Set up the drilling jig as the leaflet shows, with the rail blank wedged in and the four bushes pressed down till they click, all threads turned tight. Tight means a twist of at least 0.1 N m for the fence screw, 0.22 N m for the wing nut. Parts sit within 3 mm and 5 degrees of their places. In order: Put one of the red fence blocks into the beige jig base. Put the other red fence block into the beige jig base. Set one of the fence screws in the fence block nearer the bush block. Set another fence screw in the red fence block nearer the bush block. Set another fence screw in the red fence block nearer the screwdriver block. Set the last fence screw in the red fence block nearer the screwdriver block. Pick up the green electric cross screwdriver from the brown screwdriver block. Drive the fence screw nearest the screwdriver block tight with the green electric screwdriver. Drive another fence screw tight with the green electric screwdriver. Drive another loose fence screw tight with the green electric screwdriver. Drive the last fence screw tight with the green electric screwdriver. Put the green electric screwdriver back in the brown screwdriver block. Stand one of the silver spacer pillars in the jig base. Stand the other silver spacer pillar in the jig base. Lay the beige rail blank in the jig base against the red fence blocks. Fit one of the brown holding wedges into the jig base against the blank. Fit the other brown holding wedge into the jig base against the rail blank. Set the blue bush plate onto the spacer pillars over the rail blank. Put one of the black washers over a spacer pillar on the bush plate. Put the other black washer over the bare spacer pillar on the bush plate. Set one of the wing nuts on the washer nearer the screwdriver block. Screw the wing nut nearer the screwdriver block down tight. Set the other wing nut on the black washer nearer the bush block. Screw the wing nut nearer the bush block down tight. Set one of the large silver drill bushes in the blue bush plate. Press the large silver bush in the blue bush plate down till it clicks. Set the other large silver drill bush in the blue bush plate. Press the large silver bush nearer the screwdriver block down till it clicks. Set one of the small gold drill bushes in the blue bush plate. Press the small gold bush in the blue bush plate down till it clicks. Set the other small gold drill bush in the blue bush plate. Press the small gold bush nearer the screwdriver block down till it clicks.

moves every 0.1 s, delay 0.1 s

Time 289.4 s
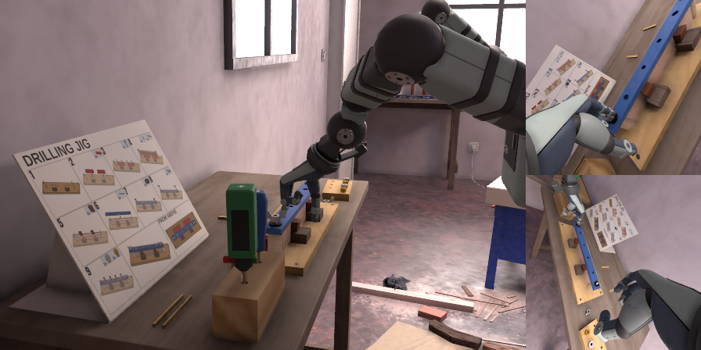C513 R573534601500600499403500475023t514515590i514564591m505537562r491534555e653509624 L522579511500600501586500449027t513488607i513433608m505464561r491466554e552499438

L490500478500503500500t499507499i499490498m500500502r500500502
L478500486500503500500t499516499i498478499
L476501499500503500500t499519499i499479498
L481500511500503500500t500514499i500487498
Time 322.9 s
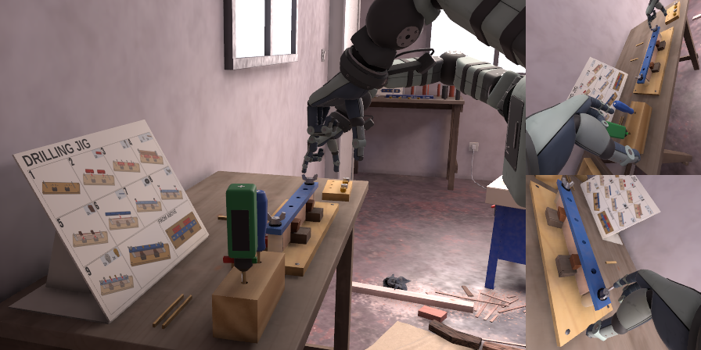C513 R540575598499600500402499478050t513498605i512584605m505537562r491534556e629513623 L529534448499600501569501428048t513502605i512420606m505464562r491466555e588506386

R508514505i501497501
R507512494
R509504485
R505499480
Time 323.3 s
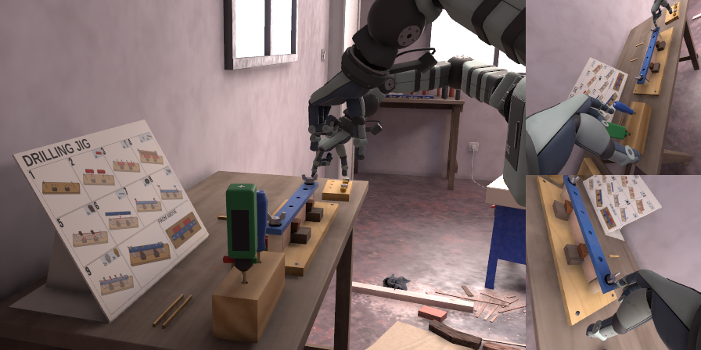C513 R545579601499600500402500478048t513498605i512581605m505537562r491534556e634516624 L529534449499600501569501428048t513502605i512420606m505464562r491466555e588506386

R497499479
R487499484500500500500i502500500
R481499490
R482499501i502503499e483500495
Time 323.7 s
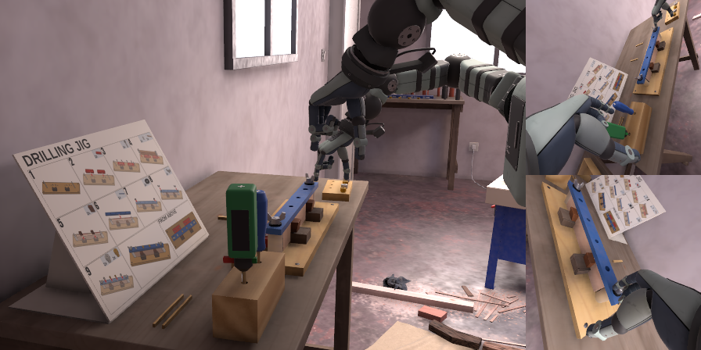C513 R544579593500600500402500479047t513498605i512578606m505537562r491534556e630514623 L529534448499600501569501428048t513502605i512420606m505464562r491466555e588506386

R486500510i501506499
R493500510
Ri499506499
Ri499505499
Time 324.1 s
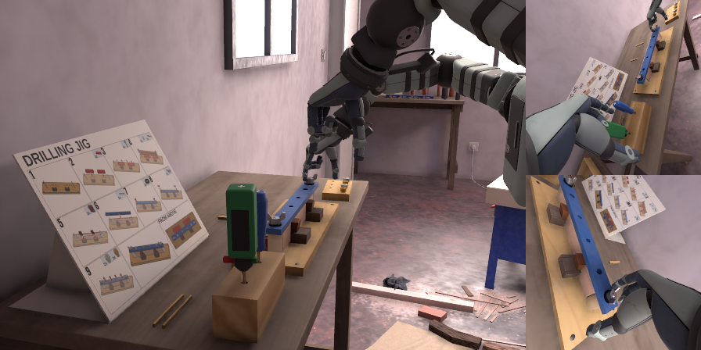C513 R538580595500600500402500478047t513498605i514579606m505537562r491534556e625514622 L529534448499600501569501428048t513502605i512420606m505464562r491466555e588506386

Ri498504499
hold
R502499499
R503498498i498502499
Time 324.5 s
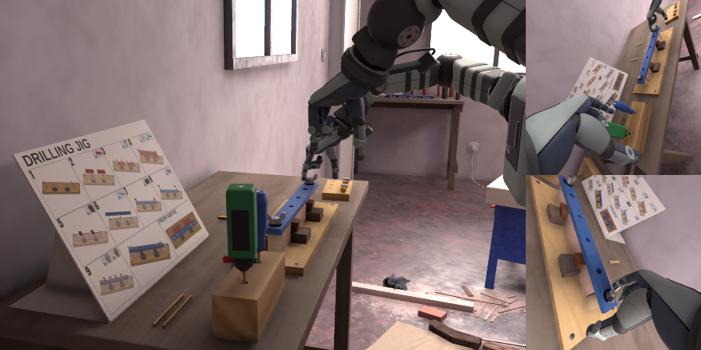C513 R538580595500600500402500478049t513498605i514582605m505537562r491534556e625514622 L529534448499600501569501428048t513502605i512420606m505464562r491466555e589506386

R502499499
R500499501i498500499
R499499503
R499499504i499499500
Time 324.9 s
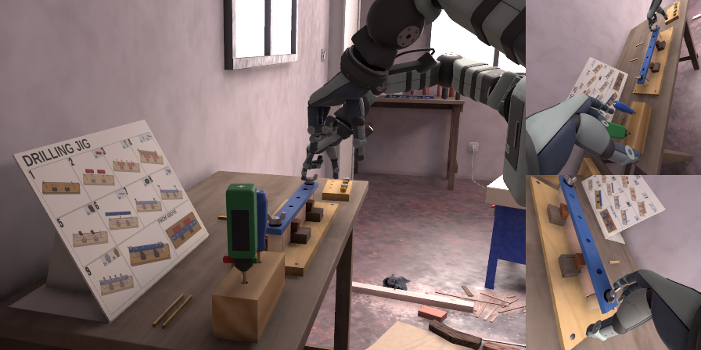C513 R538579595500600500402500478049t513498605i513583605m505537562r491534556e625514622 L529534448499600501569501428048t513502605i512420606m505464562r491466555e588506386

R500500506
R501500507
R502499507
R502499506i498499501
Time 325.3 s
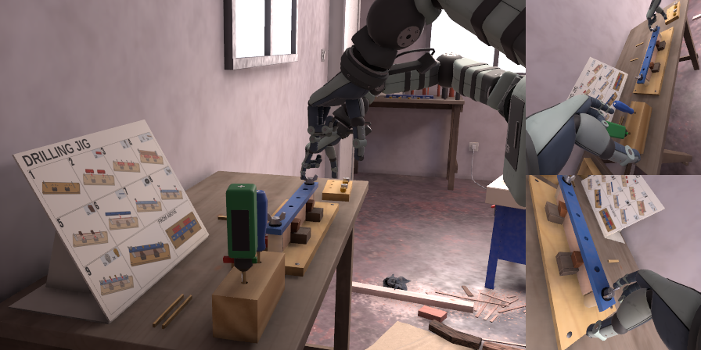C513 R537579597500600500402500478049t513498605i513582605m505537562r491534556e626514622 L529534448499600501569501428048t513502605i512420606m505464562r491466555e588506386

R503500506
R504500507i498497501
R505500507i498496500
R506500506
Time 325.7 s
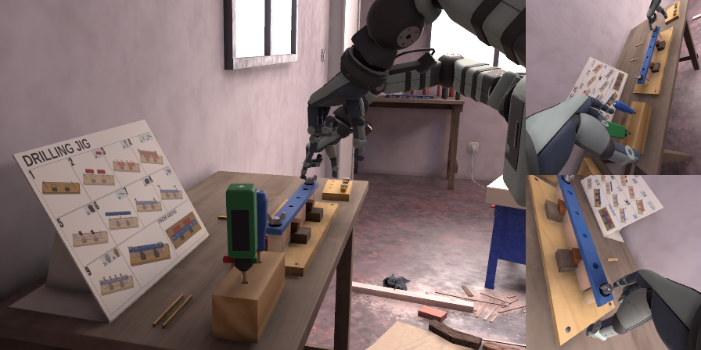C513 R538579599499600500403499478050t513498605i513584605m505537562r491534556e627515622 L529534448499600501569501428048t513502605i512420606m505464562r491466555e589506386

R507500505i498495500
R508500505i498493501
R509500505
R509499504i498490502
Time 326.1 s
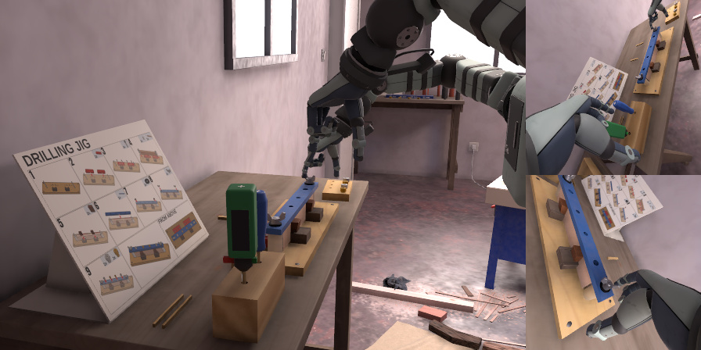C513 R540579600499600500403500478051t513498605i513586604m505537562r491534556e629515623 L529534448499600501569501428048t513502605i512420606m505464562r491466555e589506386

R510499503i498488502
R511500502i498486502
R511500502i499483503
R512499501i499480503
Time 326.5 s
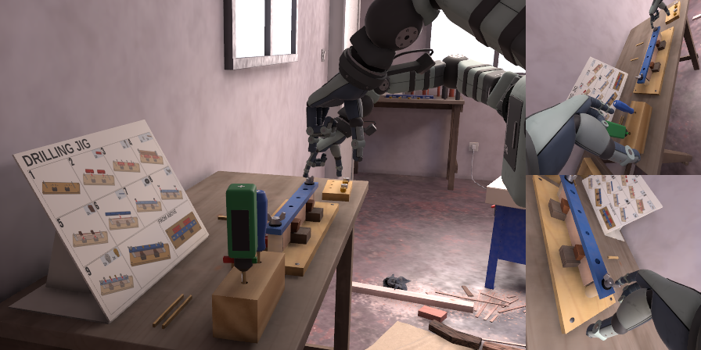C513 R541579600500600500402500478052t513498605i512590603m505537562r491534556e631515624 L528534448499600501569501428048t513502605i512420606m505464562r491466555e589506386

R512499500i500478504
R502499501i500475504
Ri501472504
Ri501473503
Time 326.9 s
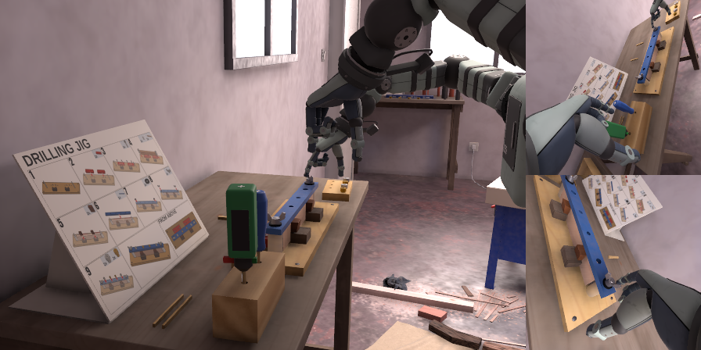C513 R542579600500600500402500478052t513498605i512589603m505537562r491534556e631515624 L528534448499600501569501428048t513502605i512420606m505464562r491466555e589506386

Ri501476502
R506501502500500500500i501475502
Ri501474502
R508501502i501475501
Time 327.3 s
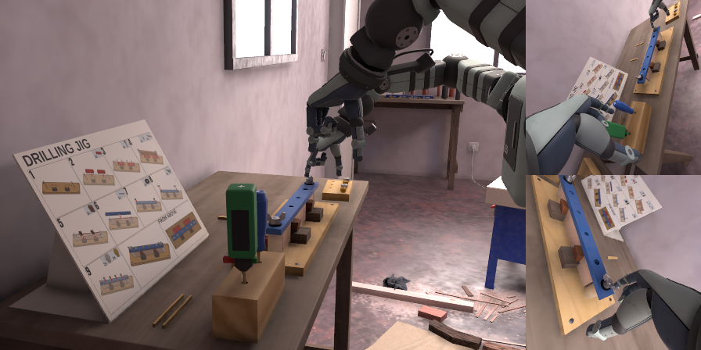C513 R541579600499600500402499478049t513498605i512583605m505537562r491534556e631515623 L528534448499600501569501428048t513502605i512420606m505464562r491466555e589506386

R511502502i501474501
R514502502
R516501503
R516501503i502471501
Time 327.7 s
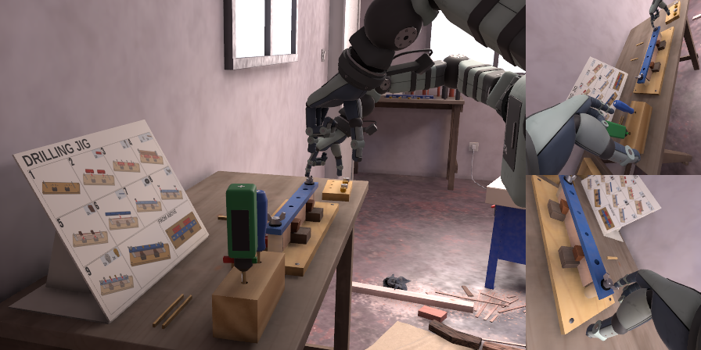C513 R541579600498600501402499478050t513498605i511585604m505537562r491534556e632515624 L528535448500600501569501428048t513502605i512420606m505464562r491466555e589506386

R514502502i502469501
Ri502466501
Ri501467500
hold
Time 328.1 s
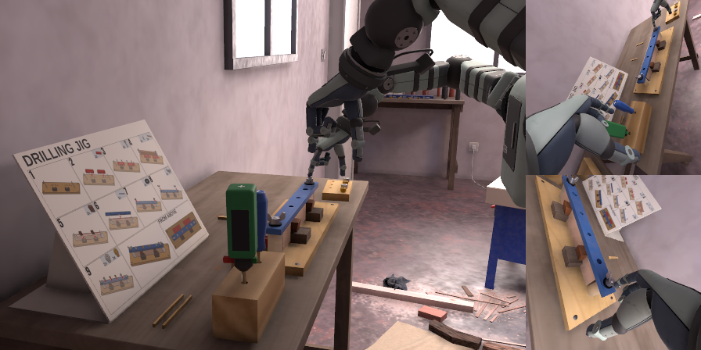C513 R543578600498600501402498478050t513498605i513585604m505537562r491534556e634516624 L528534448499600501569501428048t513502605i512420606m505464562r491466555e589506386

Ri502465500
Ri502465499
Ri502465499
Ri502465499
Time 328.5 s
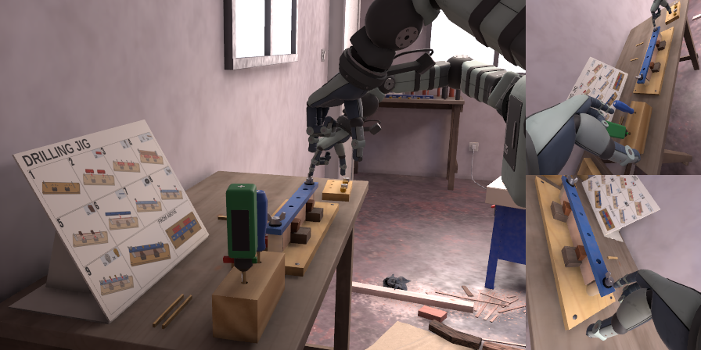C513 R543578600498600500402498478050t513498605i512584605m505537562r491534556e634516624 L528534448499600501569501428048t513502605i512420606m505464562r491466555e589506386

Ri500504501
Ri499524502
Ri499526501
R499500499i499516499
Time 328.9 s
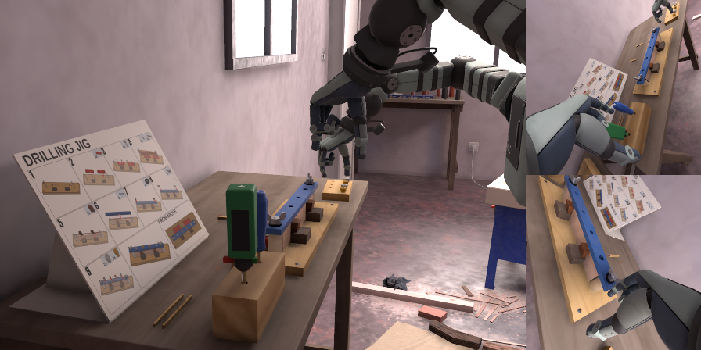C513 R546579601499600500402499478040t513498605i513565607m505537562r491534556e635516624 L529534449499600501569501428048t513502605i512420606m505464562r491466555e588506386

R499498501
R497495504
R497488504
R498481502
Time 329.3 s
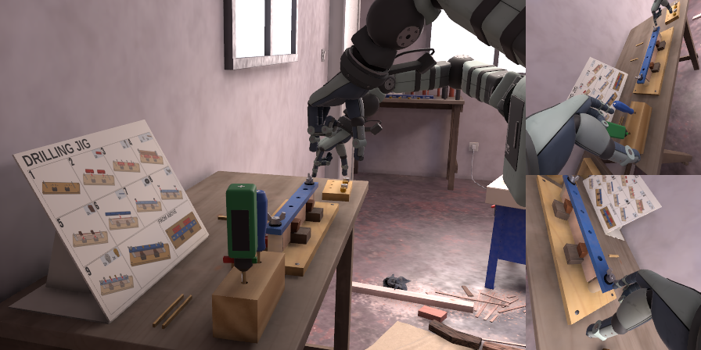C513 R545578602499600500402499478048t513498605i513580606m505537562r491534556e634516624 L529534448499600501569501428048t513502605i512420606m505464562r491466555e588506386

R499484500
hold
R501499500
hold
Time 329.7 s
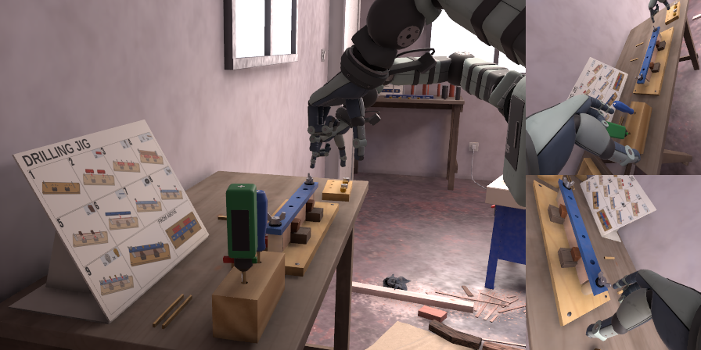C513 R544573602499600500402499478048t513498605i512580606m505537562r491534556e633513624 L529534448499600501569501428048t513502605i512420606m505464562r491466555e588506386

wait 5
R500500499
hold
hold
hold
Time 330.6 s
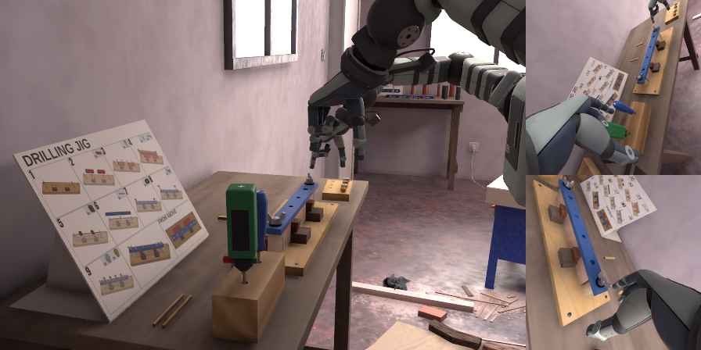C513 R543573602499600500402499478048t513498605i512580606m505537562r491534556e633513624 L529534448499600501569501428048t513502605i512420606m505464562r491466555e588506386

R499500497500505500500
R496501494500511500500
R494501492500514500500
R493501491500516500500
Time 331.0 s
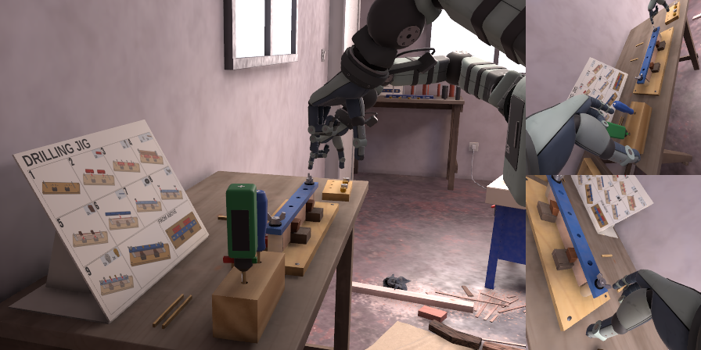C513 R542574601500600500401500489048t513498605i512580606m505537562r491534556e632513623 L529534448499600501569501428048t513502605i512420606m505464562r491466555e588506386

R493502491500517500500
R493504491500516500500
R496510494500511500500
R499515496500506500500
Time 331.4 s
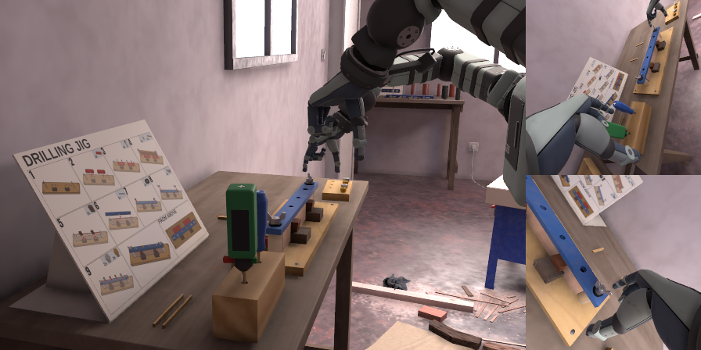C513 R539575598500600500401500510048t513498605i512580606m505537562r491534556e625510621 L529534448499600501569501428048t513502605i512420606m505464562r491466555e588506386

R500512499500503500500
R501504500
hold
hold
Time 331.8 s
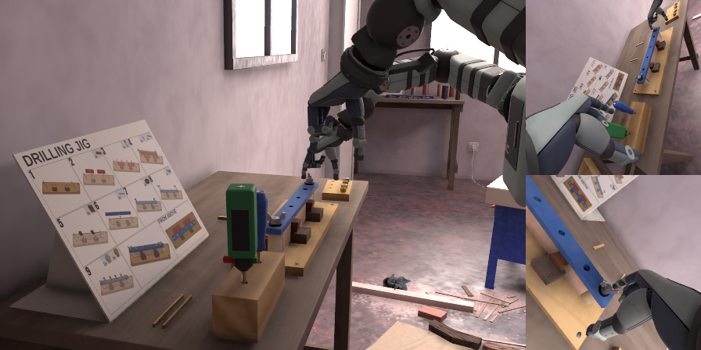C513 R538580597500600500401500516048t513498605i512580606m505537562r491534556e622511620 L529534448499600501569501428048t513502605i512420606m505464562r491466555e588506386

hold
R502499500
R504499501
R506499502
R507500502500500501500
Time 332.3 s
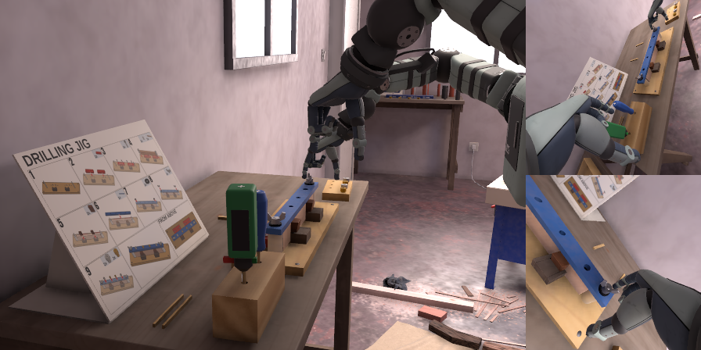C513 R539579597500600500401500516048t513498605i512580606m505537562r491534556e623511620 L529534448499600501569501428048t513502605i512420606m505464562r491466555e589506386

R507500501
R507500500i500499500
R508499500i500497500
R509499500i500495500
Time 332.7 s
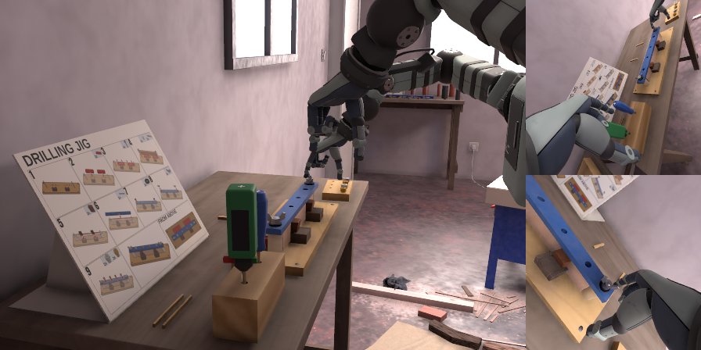C513 R541580597499600500401499516050t513498605i513585605m505537562r491534556e625512621 L529534448499600501569501428048t513502605i512420606m505464562r491466555e589506386

R509499499i500492501
R509499499i499489502e503504502
R510499498i499486503
R510499498i498485503
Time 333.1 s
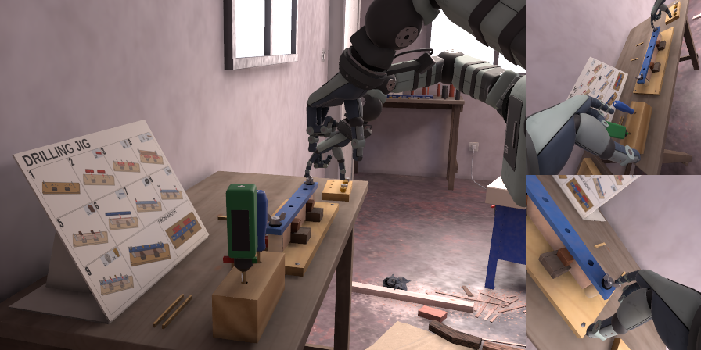C513 R543580597499600500401499516052t513498605i514588603m505537562r491534556e627513622 L528534448499600501569501428048t513502605i512420606m505464562r491466555e589506386

R510499497i498482504
R510499496i498478504
R503498500i498475504
Ri498476503
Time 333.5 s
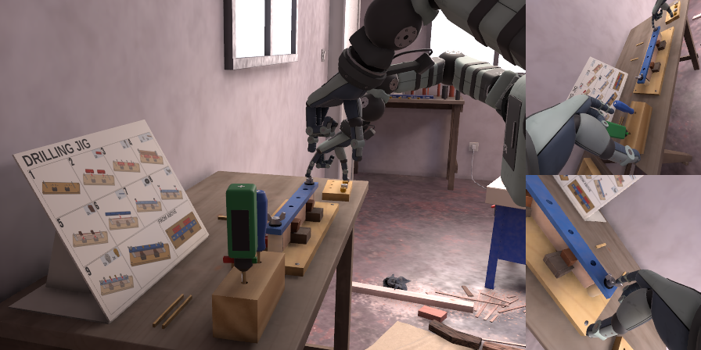C513 R544579595499600500401499516052t513498605i514589603m505537562r491534556e628513622 L528534448499600501569501428048t513502605i512420606m505464562r491466555e589506386

Ri498476502
Ri498477502
R505501503500501500500i498477501
Ri498477501
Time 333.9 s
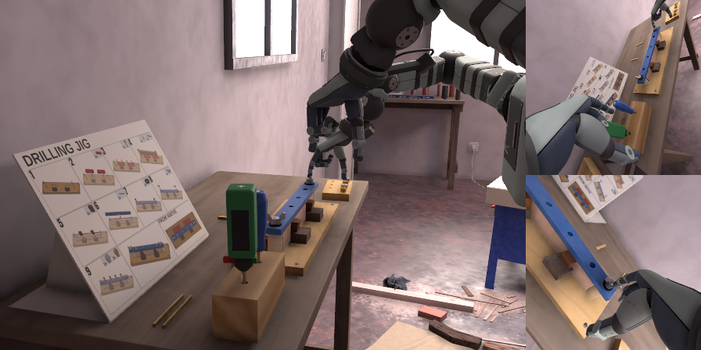C513 R543579595499600500401499515050t513498605i514584605m505537562r491534556e627512622 L529534448499600501569501428048t513502605i512420606m505464562r491466555e589506386

Ri498477501
R509501503i497476501
R512501504
R514501505i497474501
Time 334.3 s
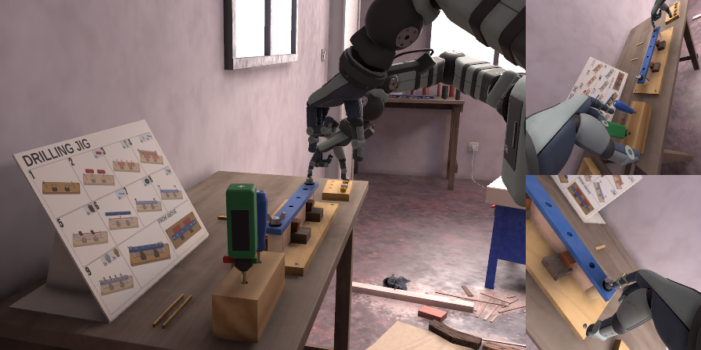C513 R543579595498600500401498515050t513498605i514584605m505537562r491534556e628513622 L528534448499600501569501428048t513502605i512420606m505464562r491466555e589506386

R515501506i497472501
Ri497470501
R512500505i497467501
Ri497465501
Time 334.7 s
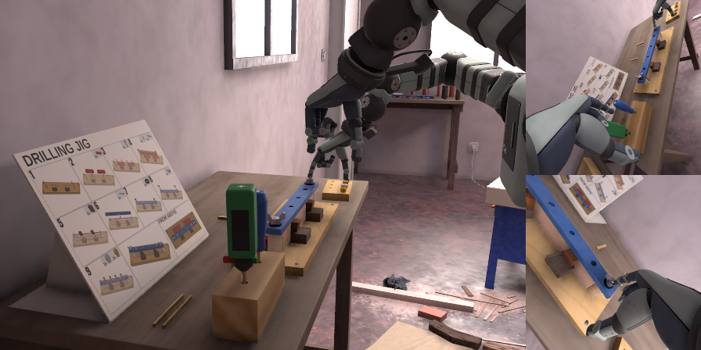C513 R544579596498600500401498514052t513498605i515589604m505537562r491534556e630513623 L528535448500600501569501428048t513502605i512420606m505464562r491466555e589506386

Ri497463500
hold
Ri497462500
Ri497461500
Ri497460500
Ri497459499
R513500505
R515500506
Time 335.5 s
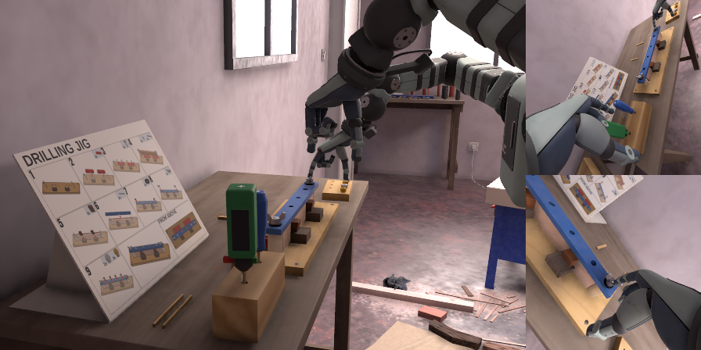C513 R544579596498600499401498514052t513498605i516589604m505537562r491534556e630513623 L528535448500600501569501428048t513502605i512420606m505464562r491466555e589506386

R517500507i496459499
R518500507
R517499507
hold
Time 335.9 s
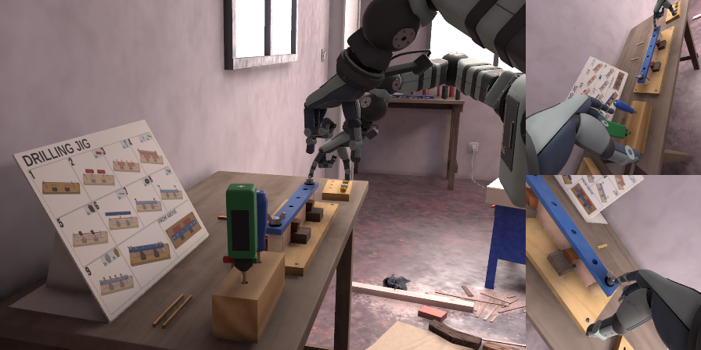C513 R545579596499600499401499513053t513498605i516591603m505537562r491534556e632514623 L528535448500600501569501428048t513502605i512420606m505464562r491466555e589506386

hold
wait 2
R513497510
R513494513
R513486513i494456500
